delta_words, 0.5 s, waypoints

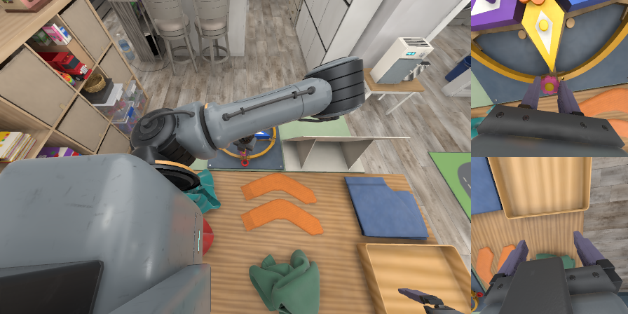R 478 559 -188, 14 99 3, 5 2 -100, 94. L 43 705 391, 0 100 1, 92 0 -39, 35. Base. Head 86 63. Camera 781, 0 89 45, 100 0 0

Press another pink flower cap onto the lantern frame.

R away 1 tipaway 0 L right 9 down 9 near 7 cw 1 close 35 B500500500
